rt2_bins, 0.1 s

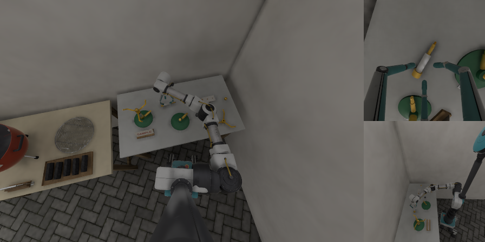R 625 177 72, -2 6 -100, -95 -33 0, 57, tips 0 -35 200, 30 18 200, -30 18 200. Base. Camera 79 2 1029, 36 2 -93, 6 -100 0

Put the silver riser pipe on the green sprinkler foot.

0 128 128 124 128 128 128 180 128 131 127 125 126 127 131 126 127 128 128 128
